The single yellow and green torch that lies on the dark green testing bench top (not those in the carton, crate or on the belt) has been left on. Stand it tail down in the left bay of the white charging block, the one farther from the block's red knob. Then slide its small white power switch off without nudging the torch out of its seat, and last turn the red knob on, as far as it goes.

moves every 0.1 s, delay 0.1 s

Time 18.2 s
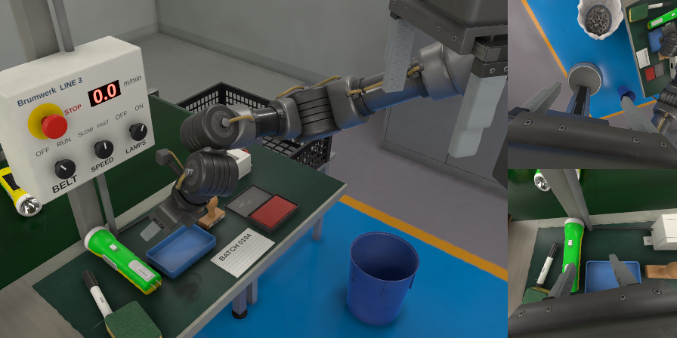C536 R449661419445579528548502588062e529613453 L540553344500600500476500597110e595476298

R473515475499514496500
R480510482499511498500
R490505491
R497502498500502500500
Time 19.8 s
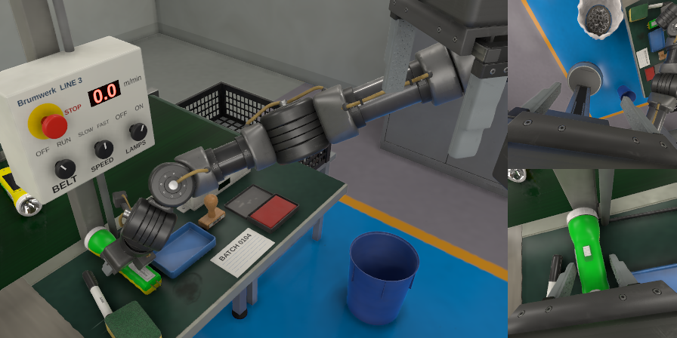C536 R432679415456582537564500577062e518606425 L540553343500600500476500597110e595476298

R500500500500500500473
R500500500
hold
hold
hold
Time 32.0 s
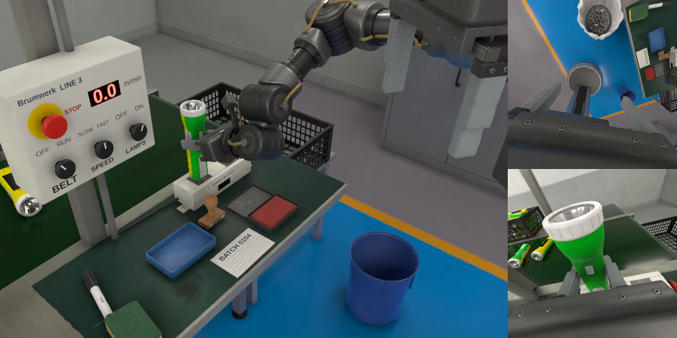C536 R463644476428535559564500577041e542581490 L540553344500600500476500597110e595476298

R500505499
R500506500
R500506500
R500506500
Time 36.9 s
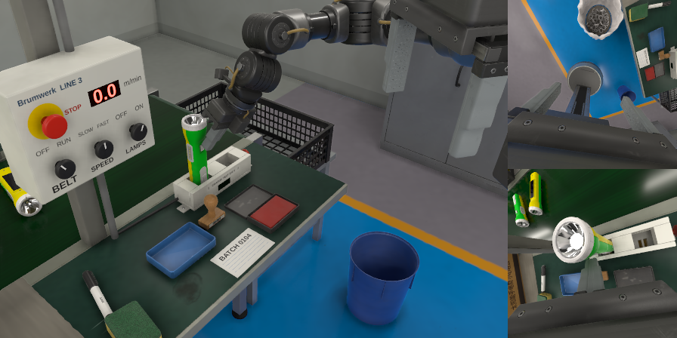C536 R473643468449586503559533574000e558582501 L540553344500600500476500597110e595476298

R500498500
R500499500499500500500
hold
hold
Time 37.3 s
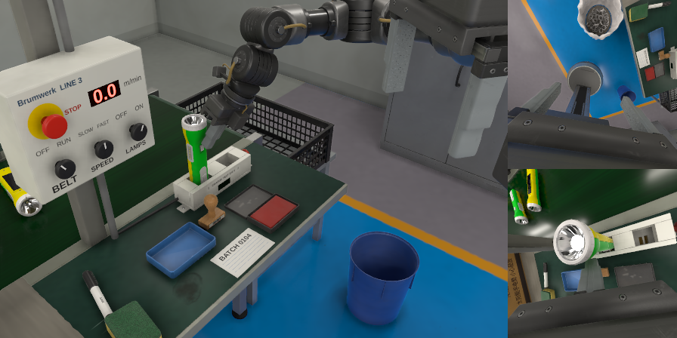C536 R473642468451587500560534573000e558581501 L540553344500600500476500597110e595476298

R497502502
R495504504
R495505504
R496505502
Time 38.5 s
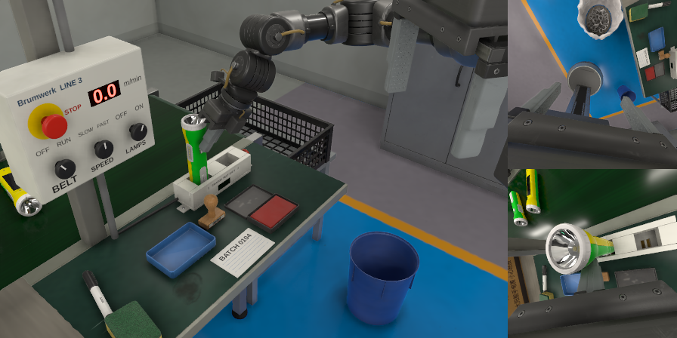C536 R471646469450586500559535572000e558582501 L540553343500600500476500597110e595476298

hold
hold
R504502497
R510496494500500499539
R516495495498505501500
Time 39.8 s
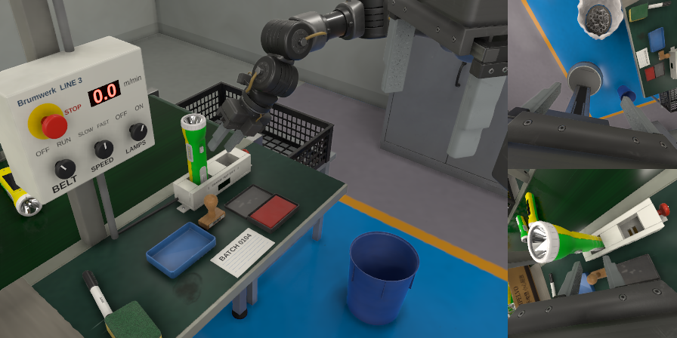C536 R480646471444583505570544555039e567579506 L539553344500600500476500597110e595476298

R508504511497510503500e518540495
R507504512497511504500e518541492 L500500500
R508506514496514506500e522551486
R511507517496517507500e525558480
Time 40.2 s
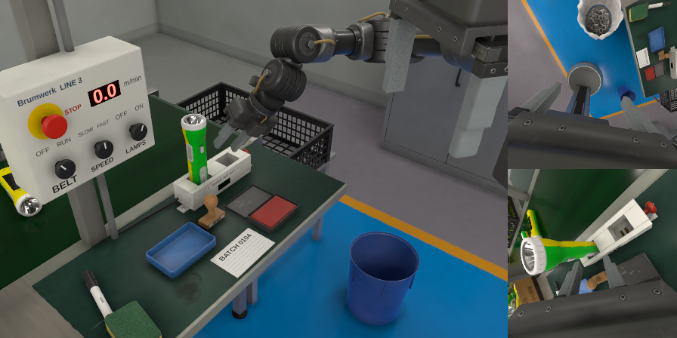C536 R483648476441580509575550543039e574594504 L540553344500600500476500597110e595476298

R513508519495518507500e526557475
R513507519495519507500e524549475
R513508519495519507500e523540477
R513508518495519507500e523531481
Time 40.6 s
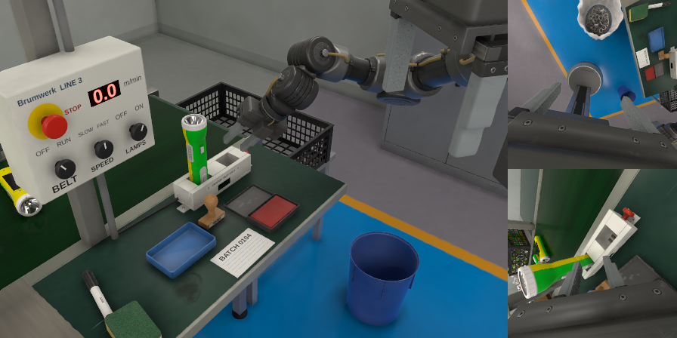C536 R488651483437576519578560519039e584616496 L540553344500600500476500597110e595476298

R512508518494519507500e523530479
R512509519495519507500e521536469
R511512519495519507500e520543458
R510515518495519507500e521542454
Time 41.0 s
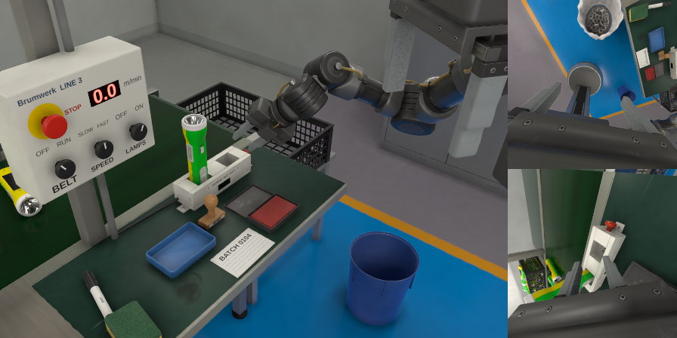C536 R493655491437572529574567495039e593629487 L540553344500600500476500597110e595476298

R508517517494519508500e522534457
R508519517495519507500e524520474
R508519517495518507500
R507517516496516506500
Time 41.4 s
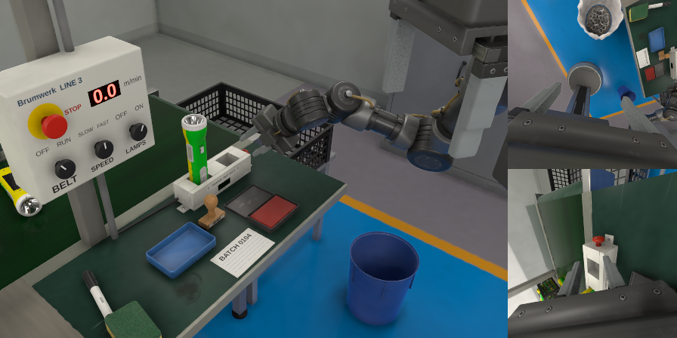C536 R496661497439569538564572473039e601642471 L540553343500600500476500597110e595476298

R505514513497513506500
R503510510498510504500
R502505505
R500501501500502501500
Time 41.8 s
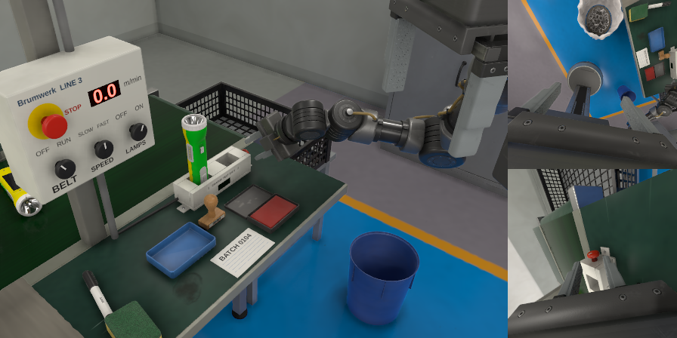C536 R499668503443567547552574458039e607641472 L540553344500600500476500597110e595476298

hold
hold
R499500500
R496504504
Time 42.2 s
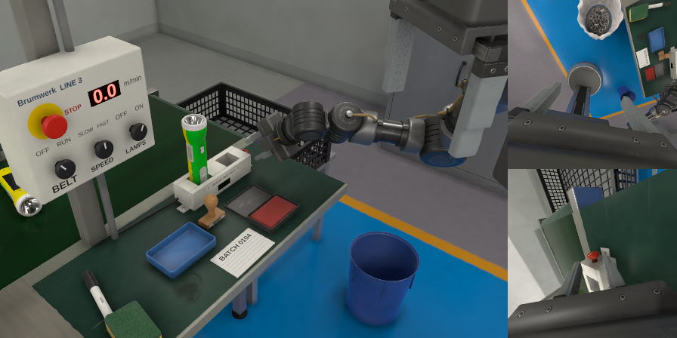C536 R499668503443567547551574457039e607641472 L540553344500600500476500597110e595476298

R491509509
R489513511
R489513510
R491512508
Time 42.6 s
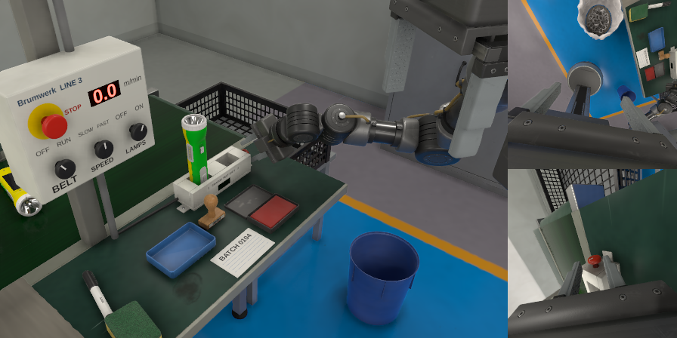C536 R496672506443567547552574458039e604641473 L540553344500600500476500597110e595476298

R492510507
R495506504
hold
hold
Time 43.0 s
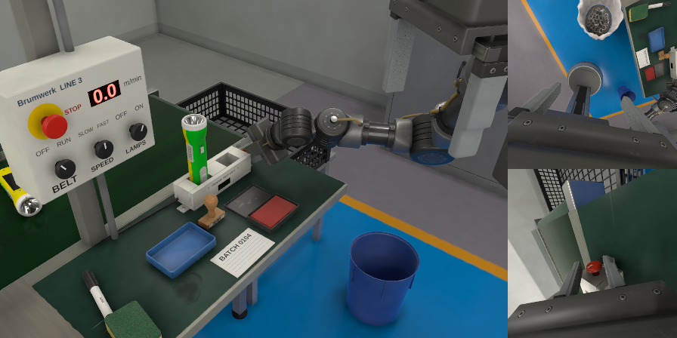C536 R493675508443567547552574457039e601640474 L540553344500600500476500597110e595476298

R500499500500500500483
hold
hold
hold
R499498501499500500500
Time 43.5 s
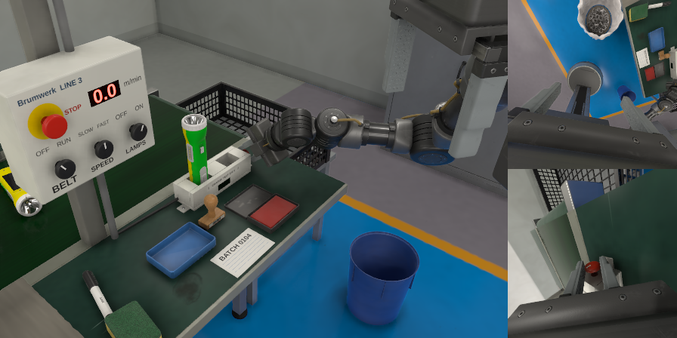C536 R493676508443567547552574457027e601641473 L540553344500600500476500597110e595476298

R499498501495500495500
R499499501491500489500
R500499501488501485490
R500499501488501485500e441506473
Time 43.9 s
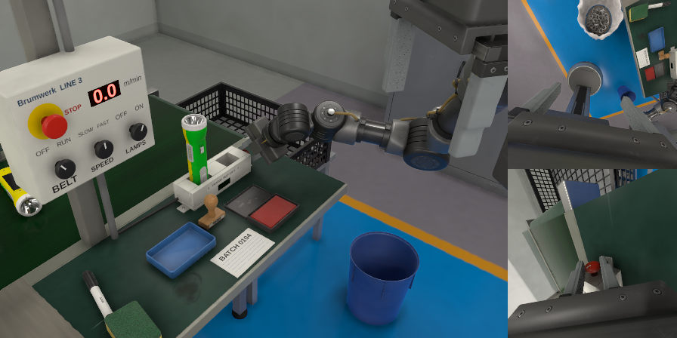C536 R493676508448574542558567453028e596643470 L540553344500600500476500597110e595476298

R500499501488501485500
R500499501487501485500
R500499501487501485500
R501499501487501485500
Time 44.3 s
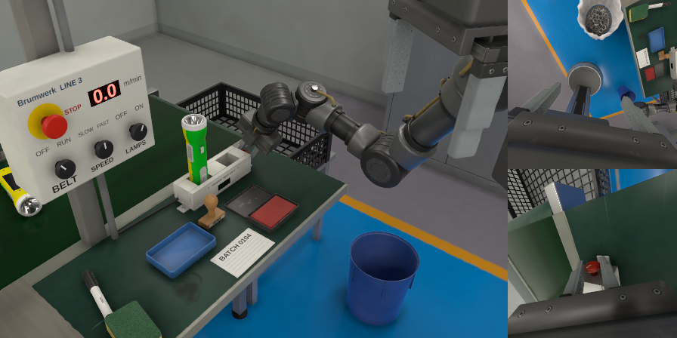C536 R494676508466590527570543443027e571644458 L539553343500600500476500597110e595476298

R501499501488501485500
R501499501488501485500
R501499501488501485500
R501499501487501484500
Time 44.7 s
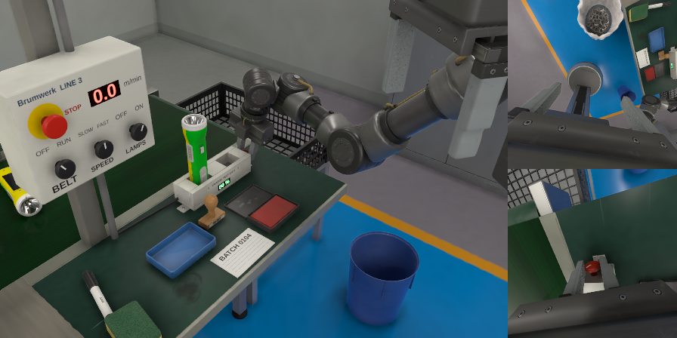C536 R494676507487599510577517438027e554635458 L540553343500600500476500597110e595476298

R501499501487501484500
R501499501488501485500
R501499501490501487500e488465528
R501498501492501490500
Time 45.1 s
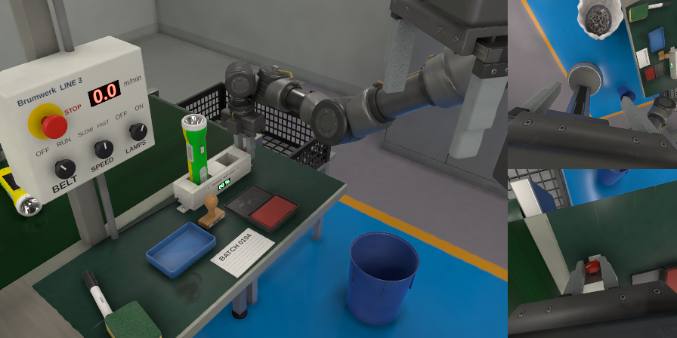C536 R494676507506600494578492437027e546622467 L540553343500600500476500597110e595476298

R500498501493501492500
R501499502495501493500
R501498502497501495500
R501498502
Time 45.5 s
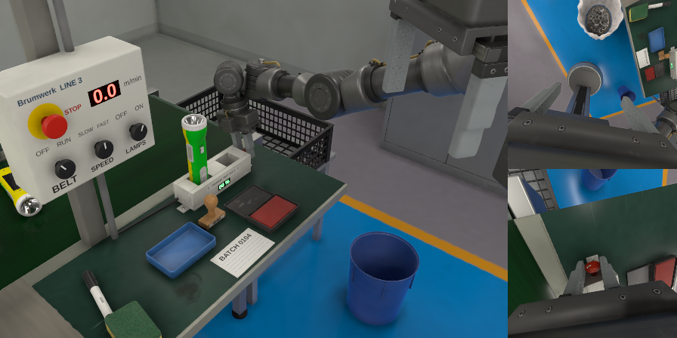C536 R495676506520596483575474439028e542612474 L540553343500600500476500597110e595476298

hold
hold
hold
R500500500500500500500
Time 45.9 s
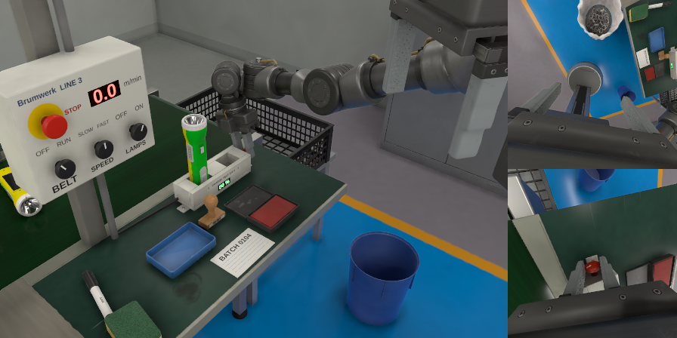C536 R495676506522596482574472439027e542610475 L540553343500600500476500597110e595476298

hold
hold
hold
hold
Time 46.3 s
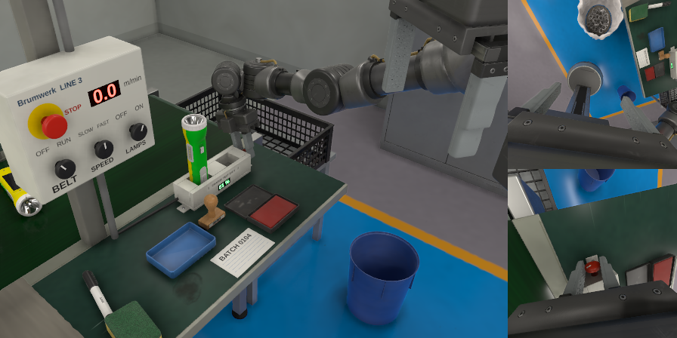C536 R495676506522596482574472439027e542610475 L540553344500600500476500597110e595476298

hold
hold
hold
R500500500500500500521
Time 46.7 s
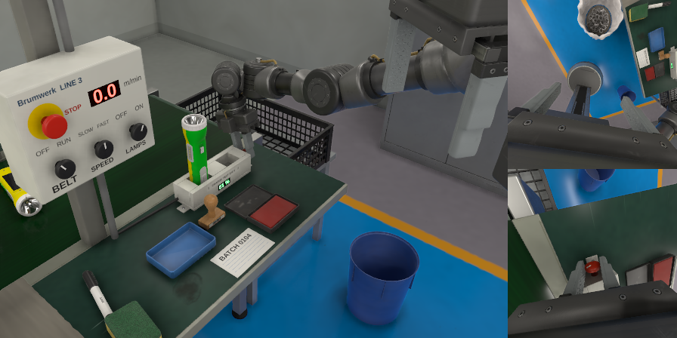C536 R495676506522596482574472439027e542610475 L540553344500600500476500597110e595476298

hold
hold
hold
R500498500
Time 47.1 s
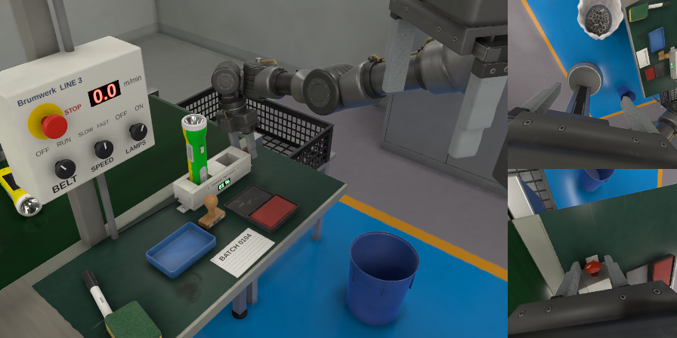C536 R495676506522596482574472439048e542610475 L540553344500600500476500597110e595476298

R499493501502500503500
R498488502505500506500
R497483503508500509500
R497480504510500511500
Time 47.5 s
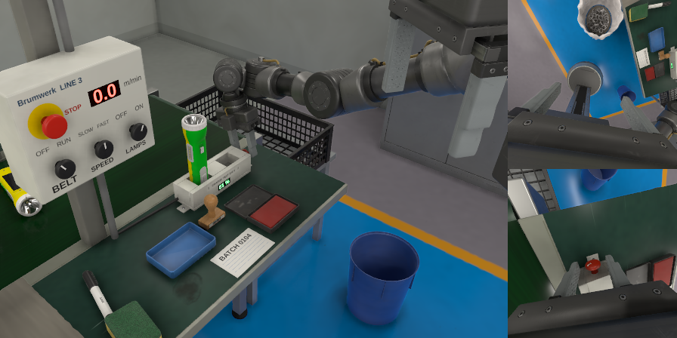C536 R494674507518597485575477438048e542613473 L540553344500600500476500597110e595476298

R499480502511500512500e505534464
R501480499511500513500e507535462
R503480496510500513500e506529465
R504478497510500513500
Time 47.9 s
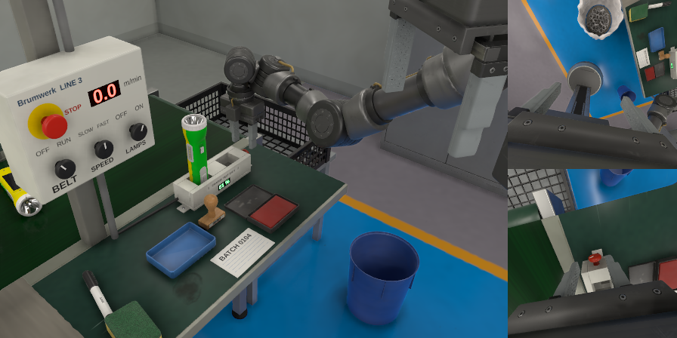C536 R493667508504600497577495437048e544625460 L540553344500600500476500597110e595476298

R504481497510500511500
R503486497508500508500
R501492498505500505500
R500496499
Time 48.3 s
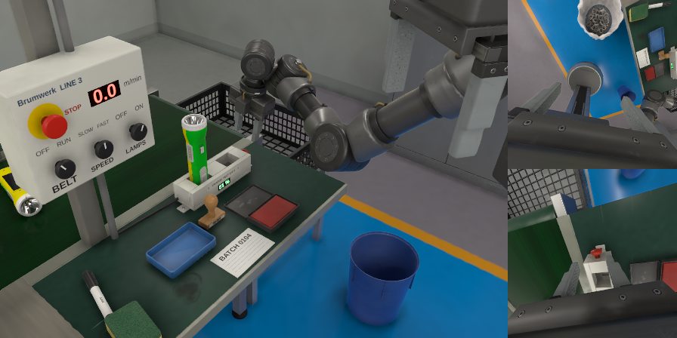C536 R495659507486598512576519437048e545632450 L540553344500600500476500597110e595476298

hold
hold
hold
hold
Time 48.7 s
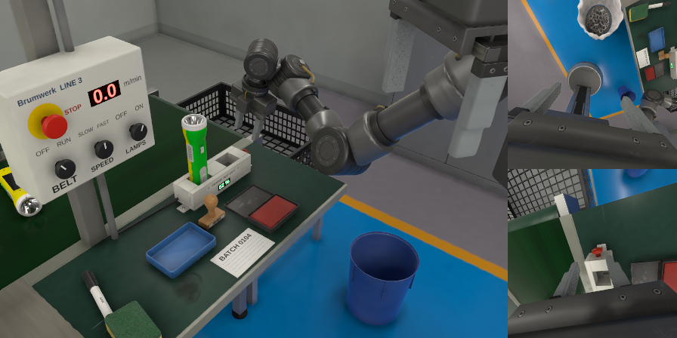C536 R495658507484598513575521438048e545632449 L540553344500600500476500597110e595476298

hold
hold
hold
hold
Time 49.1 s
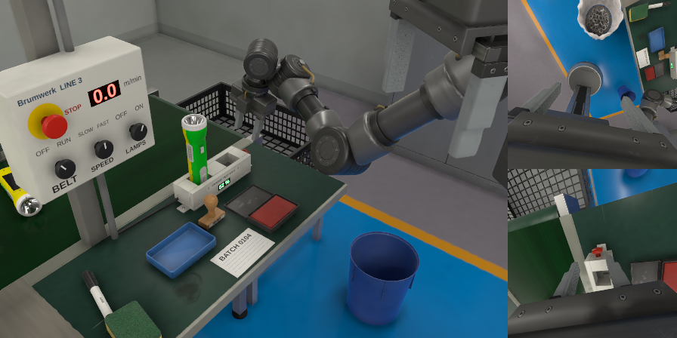C536 R495658507484598513575521438048e545632449 L540553344500600500476500597110e595476298

hold
hold
hold
hold
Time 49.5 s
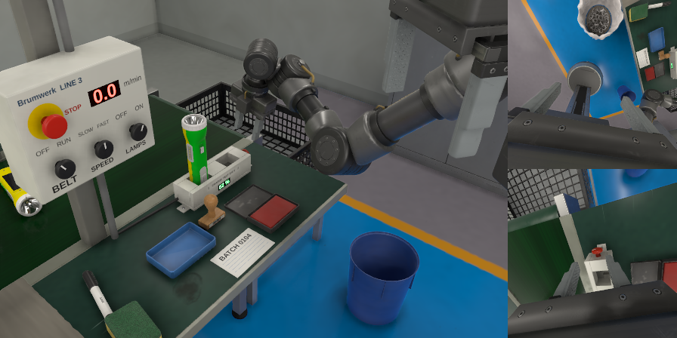C536 R495658507484598513575521438048e545632449 L540553344500600500476500597110e595476298

hold
hold
hold
hold
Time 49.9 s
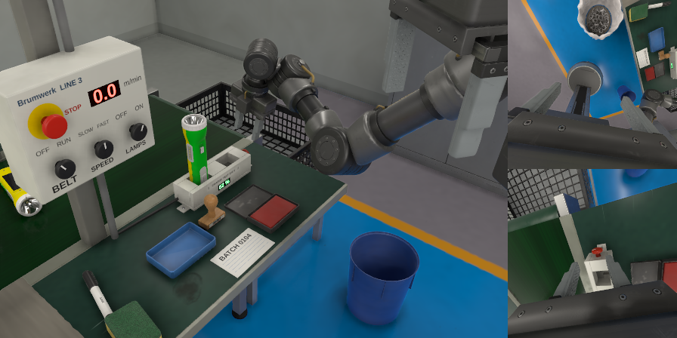C536 R495658507484598513575521438048e545632449 L540553344500600500476500597110e595476298

done
